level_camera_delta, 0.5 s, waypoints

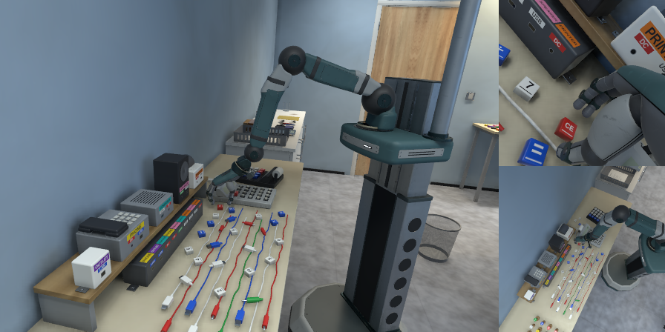R -87 539 1133, -4 100 0, -100 -4 0, 48, tips 15 15 124, 24 78 125, 6 78 125. Base. Camera 1373, 2 32 95, 100 -5 0

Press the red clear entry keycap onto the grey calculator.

R498510500500500500490t500505500i500495500m500495500 B500500500
